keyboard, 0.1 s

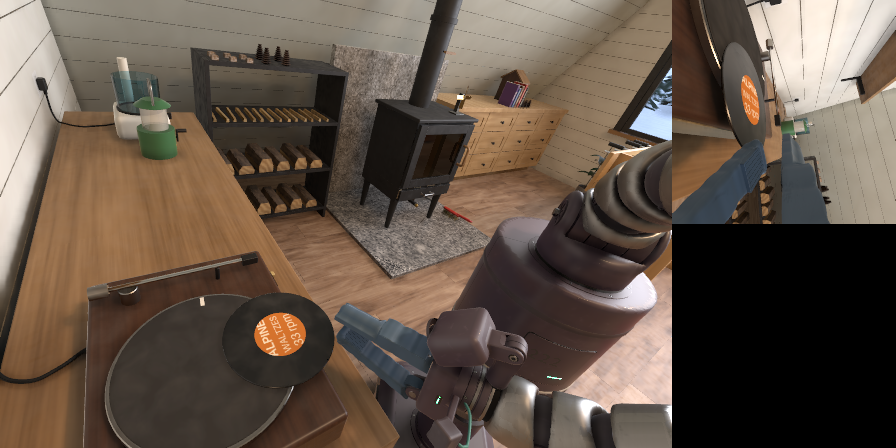R 79 380 321, -84 7 54, -6 -100 5, 22. Camera 519, 9 55 83, 99 -16 0

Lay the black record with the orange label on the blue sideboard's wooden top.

> d3 f12 w1 i1 j1
